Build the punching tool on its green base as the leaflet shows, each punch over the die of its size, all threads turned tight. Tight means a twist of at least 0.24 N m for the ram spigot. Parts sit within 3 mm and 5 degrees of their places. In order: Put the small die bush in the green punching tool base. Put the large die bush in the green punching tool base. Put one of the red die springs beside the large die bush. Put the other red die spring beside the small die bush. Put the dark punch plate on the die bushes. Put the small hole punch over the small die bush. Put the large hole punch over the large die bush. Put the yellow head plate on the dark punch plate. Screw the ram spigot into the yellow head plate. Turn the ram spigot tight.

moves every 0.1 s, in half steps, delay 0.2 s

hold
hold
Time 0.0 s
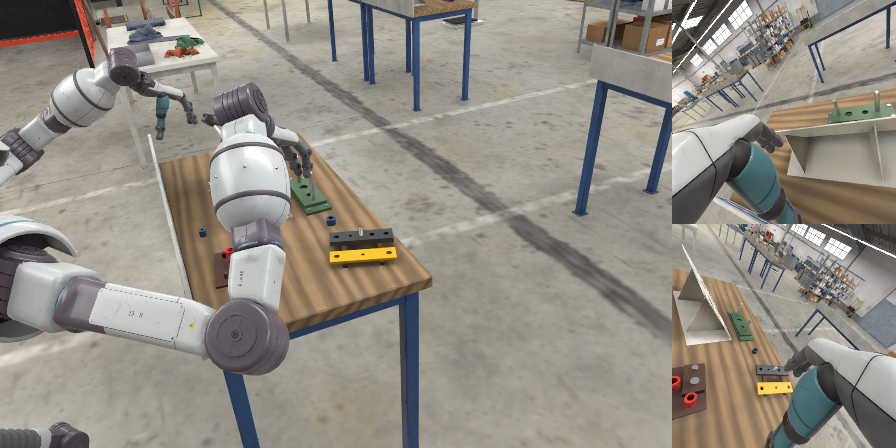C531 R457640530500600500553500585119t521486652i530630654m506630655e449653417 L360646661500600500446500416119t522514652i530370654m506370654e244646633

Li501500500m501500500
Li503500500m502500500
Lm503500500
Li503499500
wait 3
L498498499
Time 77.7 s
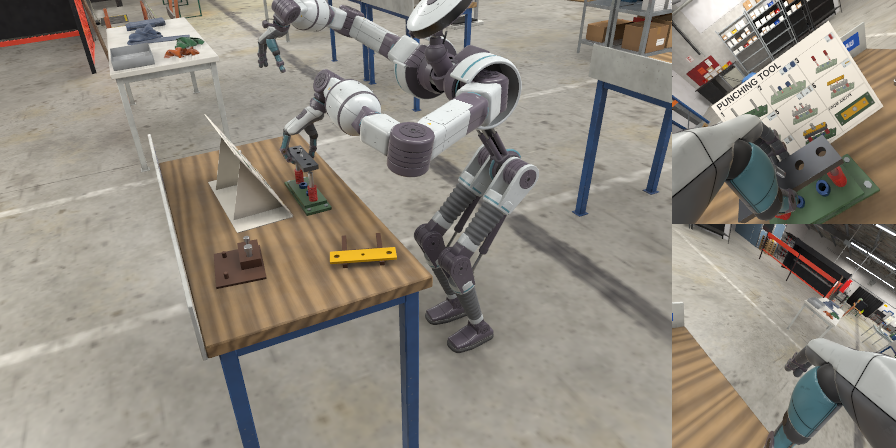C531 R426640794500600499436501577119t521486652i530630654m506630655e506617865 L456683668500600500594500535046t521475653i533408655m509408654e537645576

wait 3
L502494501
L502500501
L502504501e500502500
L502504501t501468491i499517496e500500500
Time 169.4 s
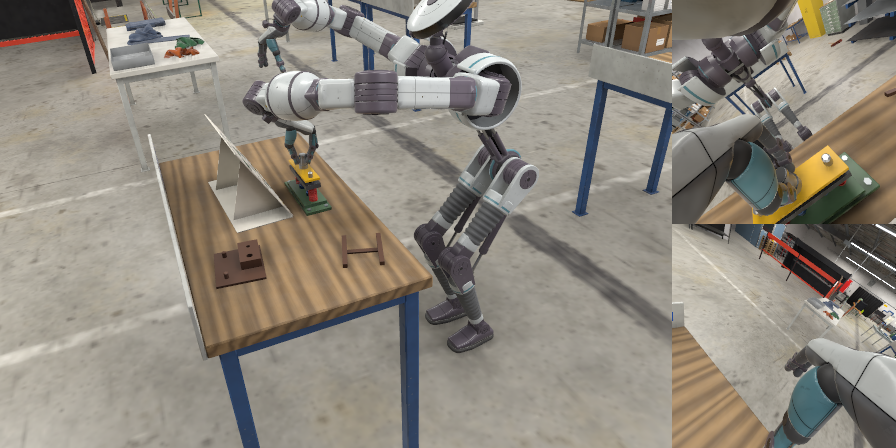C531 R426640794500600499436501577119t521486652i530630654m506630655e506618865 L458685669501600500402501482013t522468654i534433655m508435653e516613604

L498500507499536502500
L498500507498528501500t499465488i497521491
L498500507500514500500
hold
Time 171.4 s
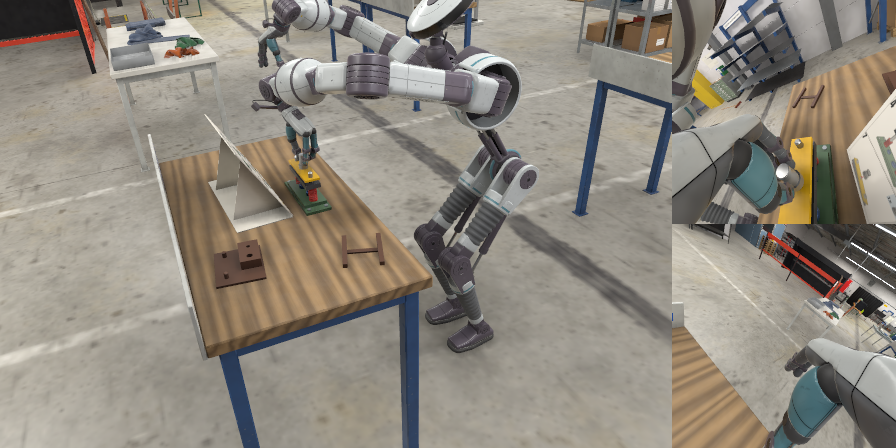C531 R426640794500600499436501577119t521486652i530630654m506630655e506618865 L458685669500600499423500563015t520465653i537425658m509434653e513606613

L497502503500456500500t500505500i498499498m500494500e498504501
L497502503500422500500t501506500i499491499m500488501
L498502501498398501500t501503500i498490497m500488501e511514474
L499502496500390500500t501499500i498493497e522508461
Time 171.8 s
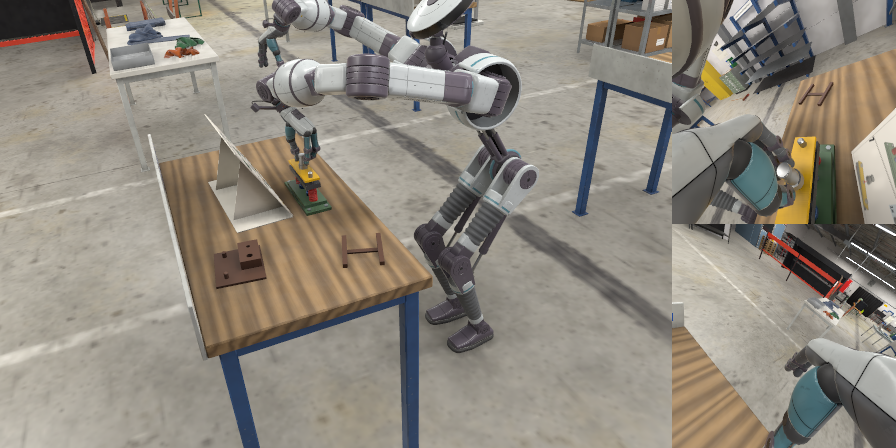C531 R426640794500600499436501577119t521486652i530630654m506630655e506618865 L458685670500600499410500543023t520470653i535423656m509430653e513607612

L498498494501390502500t501497500i499500498m500496500e537500446
L501498496502390501500t501496500i500503500
L501500498502390501500t500497500e559528413
L501502498502390501500t500497500i500502501e568546402
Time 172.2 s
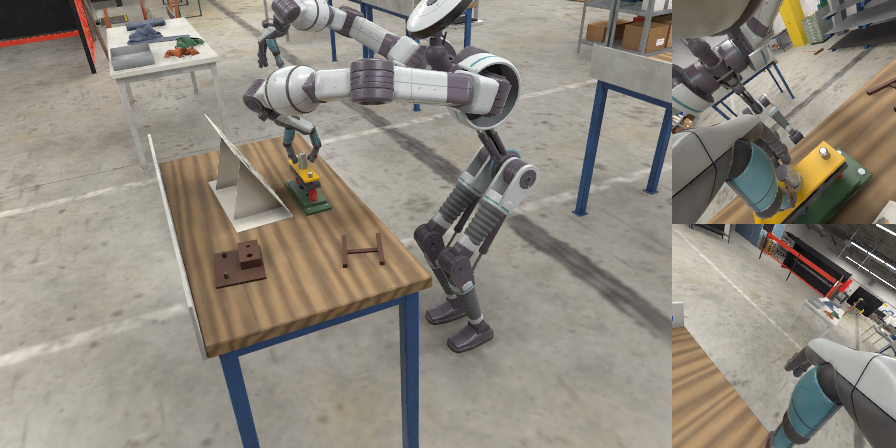C531 R426640794500600499436501577119t521486652i530630654m506630655e506618865 L457685670500600498406499465032t521470653i533416654m509419654e519608602

L501500498502390501500t501496500
L503498497502388501500t502495500e590488421
L504498499503390503500t502495500e594460437
L504498501503394503500e590438457
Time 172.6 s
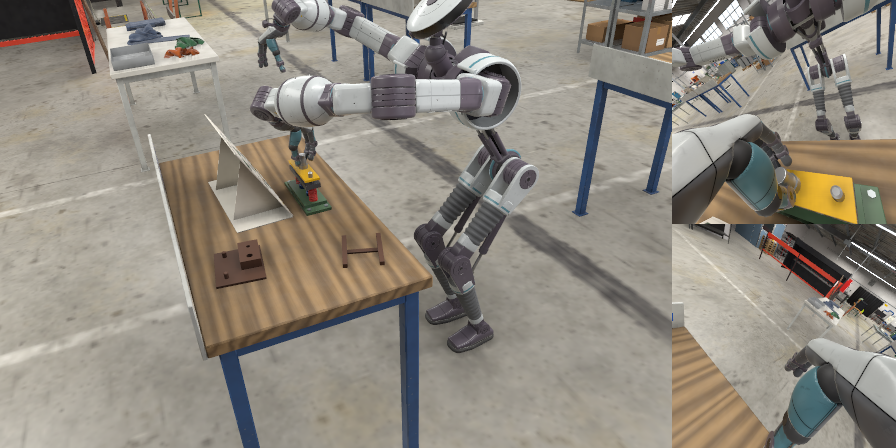C531 R425640794500600499436501577119t521486652i530630654m506630655e506618865 L457686669502600498472498404029t521468653i534419655m509419654e534612584

L504498501503402503500t501497500
L502496501501416504500e561412502
L501500502501426504500t500499500e544394531
L501500502501434504500t500501500
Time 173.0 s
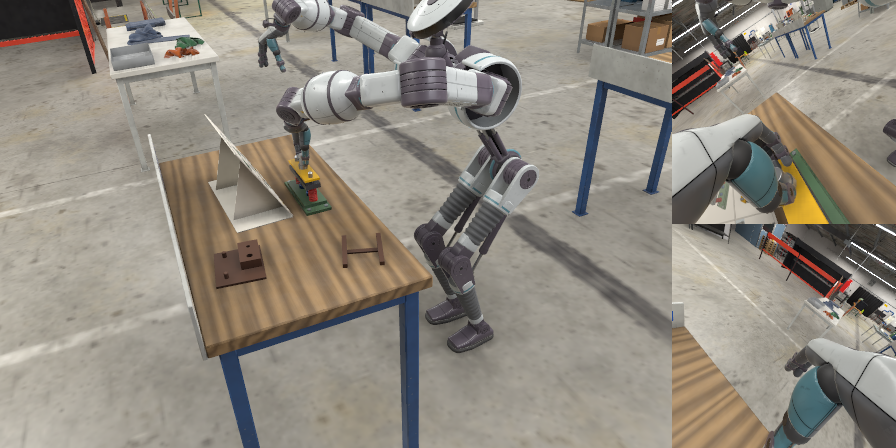C531 R426640794500600499436501577119t521486652i530630654m506630655e506618865 L458685669502600499542498409025t522464653i534419655m509419654e549596580

L502498499501448504500e521396561
L502496499499458502500t499501500e511410563
L501500498499462502500e507418569
L502500499499464502500e505438557
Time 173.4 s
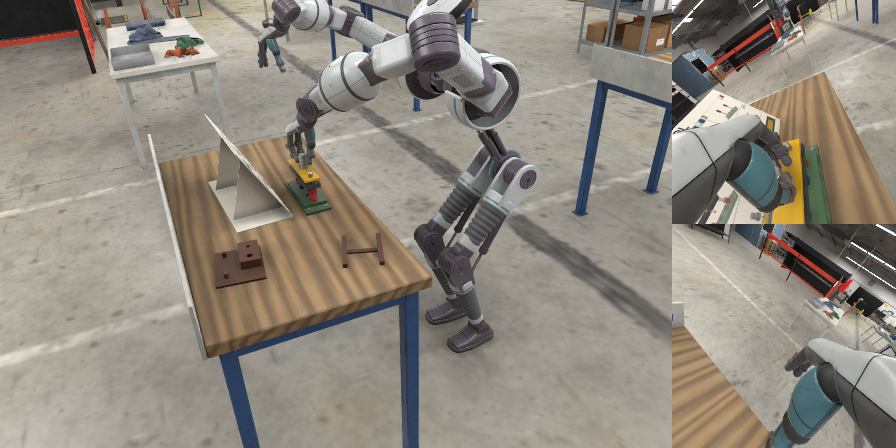C531 R426640794500600499436501577119t521486652i530630654m506630655e506618865 L458685670502600501575499434026t522465653i534419655m509419654e554575591

L502498499498474501500e504468530
hold
L499500498
hold
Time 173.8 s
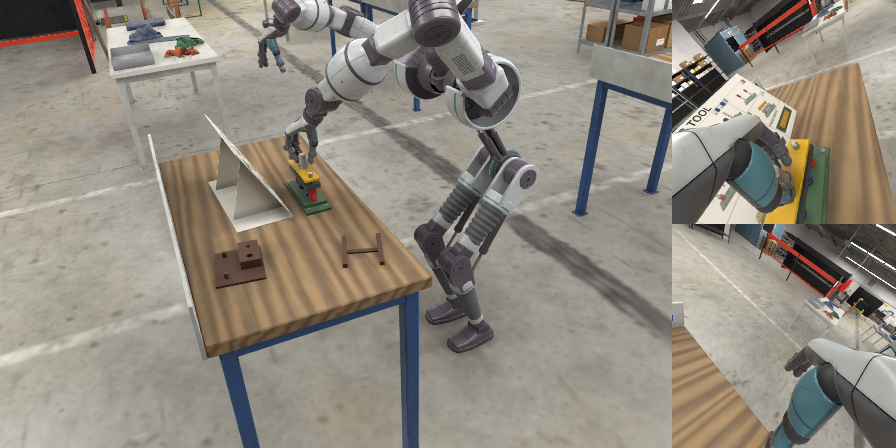C531 R426640794500600499436501577119t521486652i530630654m506630655e506618865 L458685670501600501586499449027t521465653i534419655m509418654e555567598

Lm500502500
hold
L500500500500504500500t500496500i500504500m500501500e503518481
L500500500500514500500t500494500i500506500m500500499e503556443
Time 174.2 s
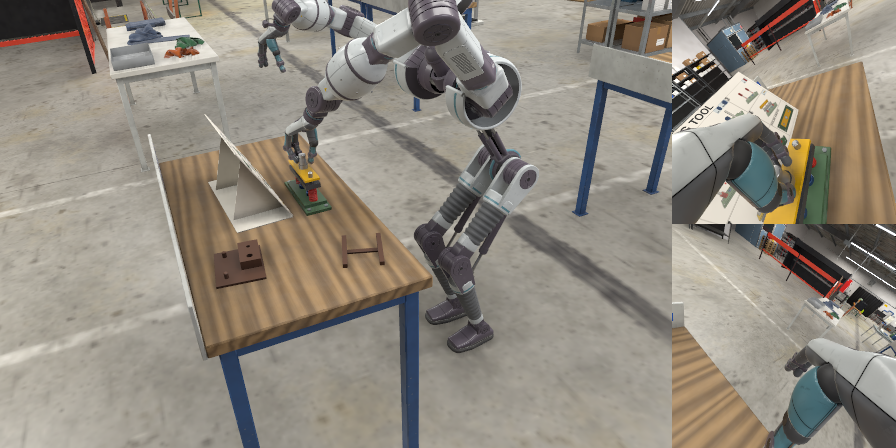C531 R426640794500600499436501577119t521486652i530630654m506630655e506618865 L458685670501600501586500449027t521465653i534419655m509418655e555567599

L501502498500526500500e503596412
L501502498500540500500t500495500i500506500m500499500
L499502498502554499500t500500499i500506500
L498500499502562499500t500501500i500506500e484634434
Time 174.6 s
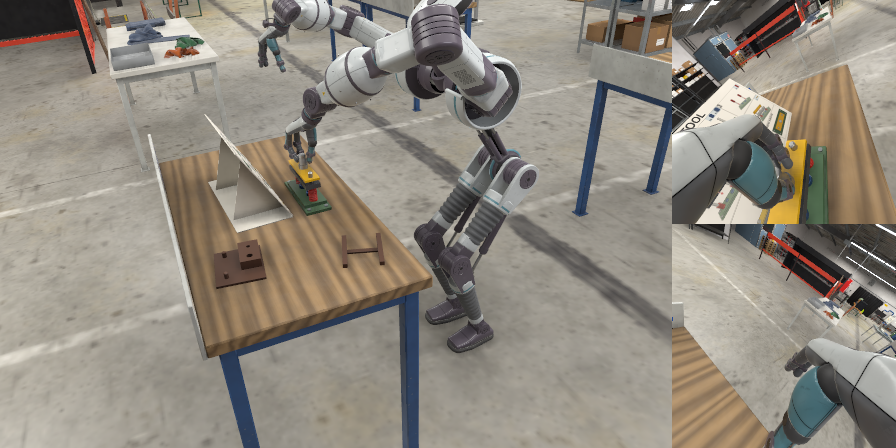C531 R426640794500600499436501577119t521486652i530630654m506630655e506618865 L458685670501600500575499434018t522460654i534425655m509418654e554584584

L498500501502566499500i500506500e475610461
L499500502502572499500i500506500
L499502502501582498500t499497499i500502499m500501499e447584502
L498502501501590498500t499491498i499502498m500504499
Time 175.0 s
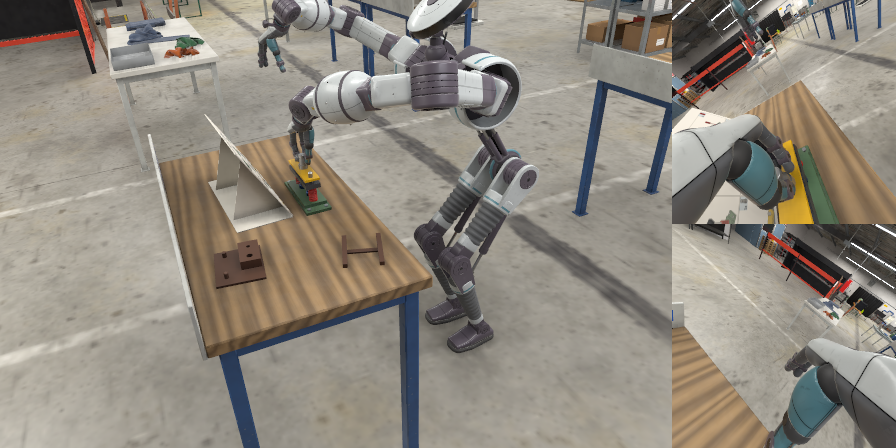C531 R426640794500600499436501577119t521486652i530630654m506630655e506618865 L459685669500600500528500404017t523462654i534433655m509417655e549609574

L497502503501596498500t500486496i499503498m500506498e422552540
L497502503499600498500t499485495i499504498m500506498
L496500507499600498500t497487496e414524565
L496500509499600496500
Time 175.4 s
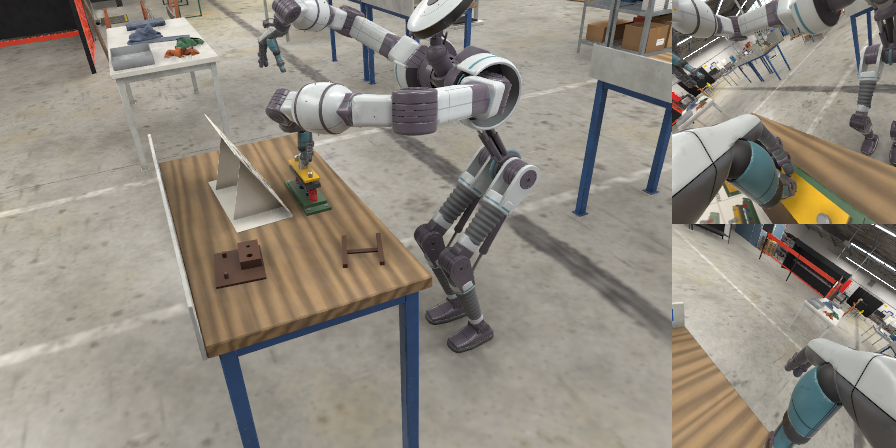C531 R426640793500600500436500577119t521486652i530630654m506630655e506618865 L459685668499600500466500406007t527457653i533436653m509423653e535621580

L497498511498602499500e420504578
L495498514496602499500t493490497i500502500m500501500e429482582
L496498516496602499500e437478580
L496498516498590499500t491491497e453468569
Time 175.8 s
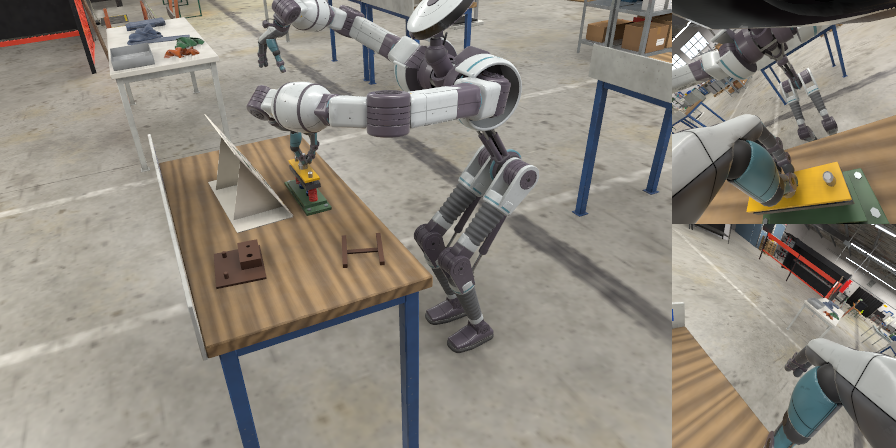C531 R426640793500600500436500577119t521486652i530630654m506630655e506618865 L459686667499600500408500462003t533453652i533436653m509425652e521623594

L498500517498552499500t490491497i499504499m500502500e473472545
Le487486522
hold
Lt488491497i499505498
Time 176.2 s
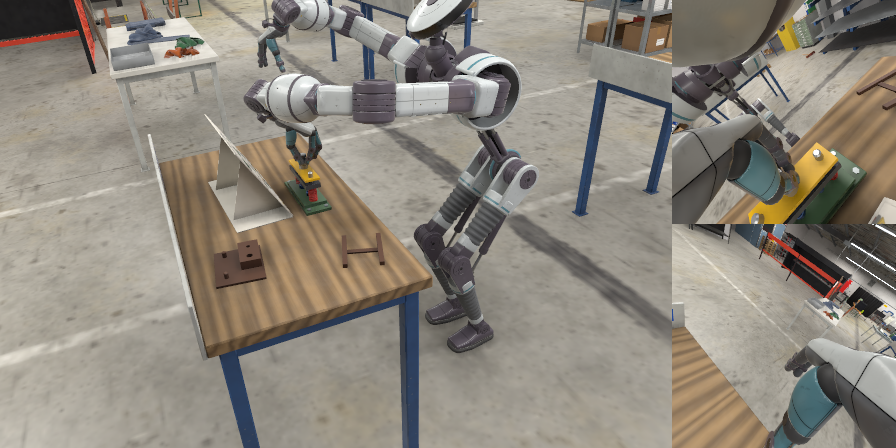C531 R426640794500600500436500577119t521486652i530630654m506630655e506618865 L458686667500600500400500492001t535453651i533436654m509427652e516619602

L501500504500500500500
R500502506
hold
hold
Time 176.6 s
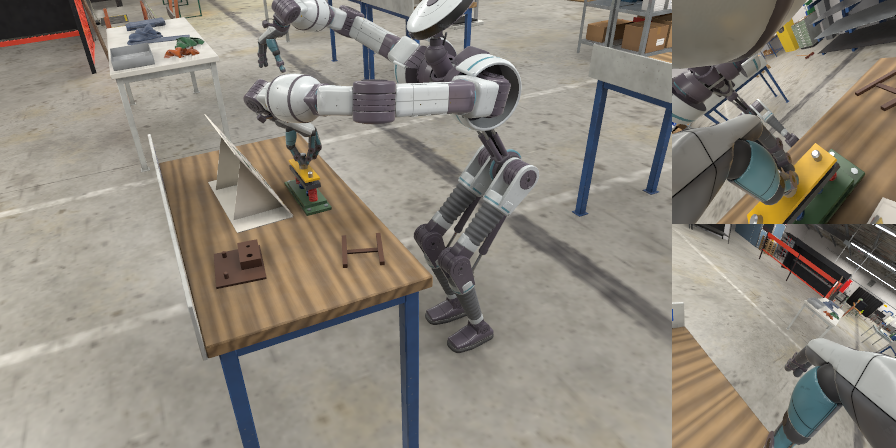C531 R426640794500600499436501577119t521486652i530630654m506630655e506618865 L458686666500600500400500492001t533452652i533436654m509426652e516619601

hold
L501498512t493493498i499503499
L501496510t492500500i500496500m500497501
L501498510t490509501i500490500m500494502
L501500510500498500500t490513501i502485501m500493502
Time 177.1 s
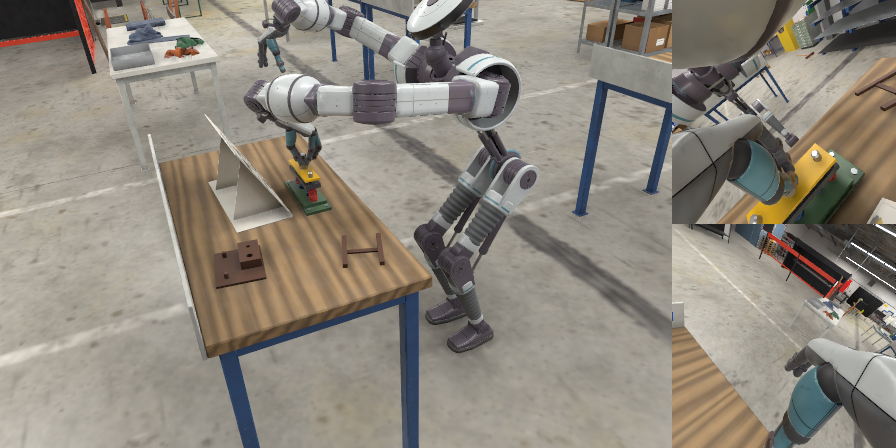C531 R426640794500600499436501577119t521486652i530630654m506630655e506618865 L458685666500600500400500492001t533453652i533436654m509426652e516619602

L497498513500486500500t488513501i501486501
L495500514500472500500t487510501
L495500512498464501500t487505500e506498492
L496500509500458500500e513492486
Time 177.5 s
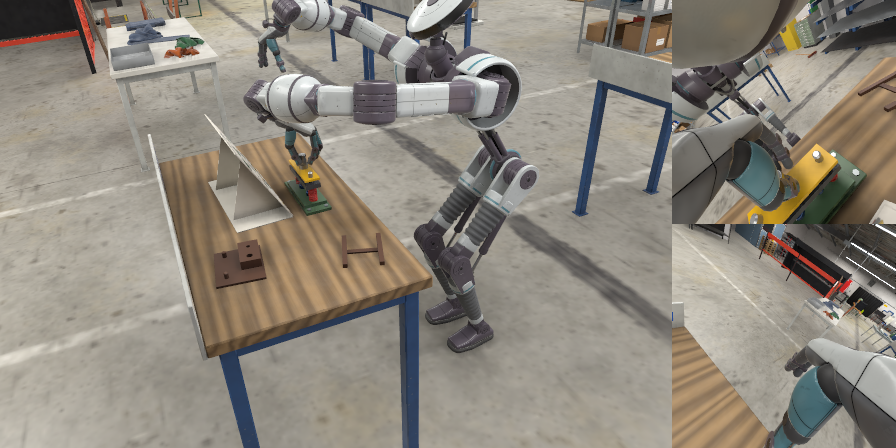C531 R426640794500600499436501577119t521486652i530630654m506630655e506618865 L458685668500600500402500482028t524468653i534420654m509419654e516620601

L499500504501440502500t496500499e530496465
L502500501501424502500t503496500i500502500m500501500e546496448
L503500497502432501500t505493500i500505500m500504500
L501498498502452499500t505498500
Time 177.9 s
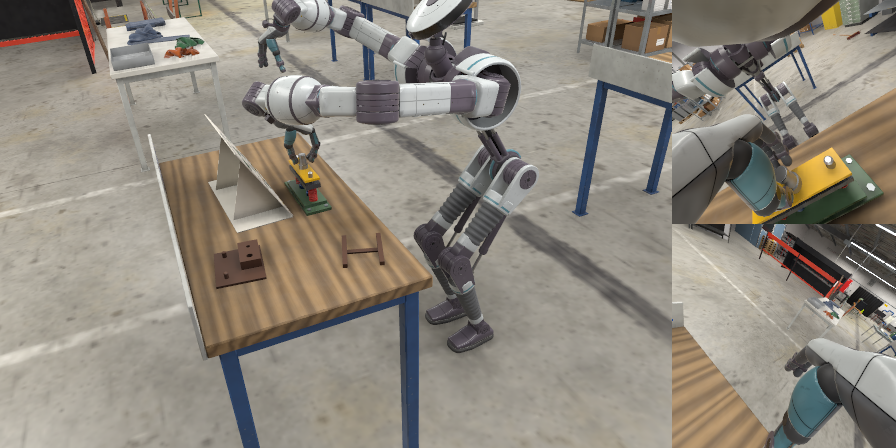C531 R426640795500600499436501577119t521486652i530630654m506630655e506618865 L457685669500600499414499448030t516469653i534419655m509419654e522619595

L501500502502476499500t504499500i499505500m500505500
L501500504i500505500m500505500
Li500505500m500505500
Li500505500m500505500
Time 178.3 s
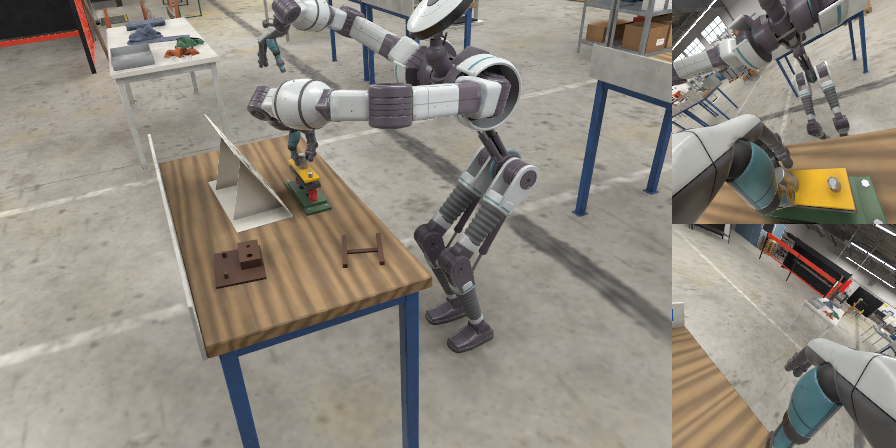C531 R426640794500600499436501577119t521486652i530630654m506630655e506618865 L458685669500600500433500426023t520469653i534425655m509425654e526619590

Li500505500m500505500
Li500505500m500505500
Li500506500m500499500
Lt501491499i499502499m500503499
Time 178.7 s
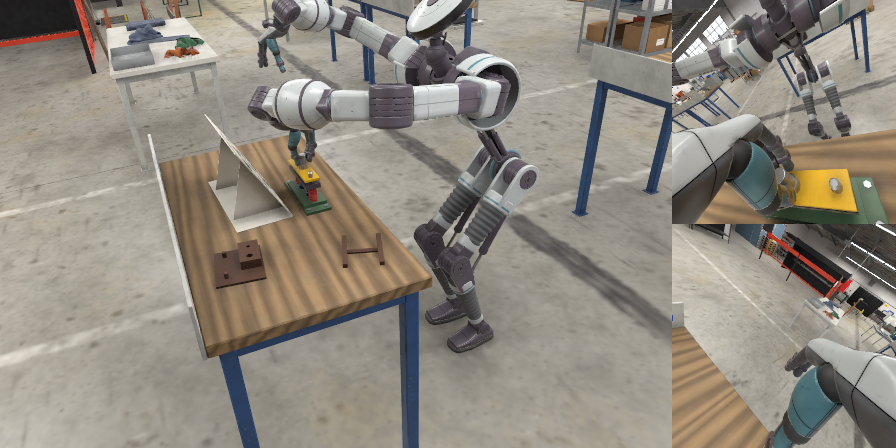C531 R426640794500600499436501577119t521486652i530630654m506630655e506618865 L458685669500600500433500426019t521469654i534431655m509429655e526619590

Lt502478495i498507497m499508496
L500502500t503472492i497509495m499512494e497520497
Lt503472492i498510495e497544490
Lt504470491i497512495m499513494e495556489
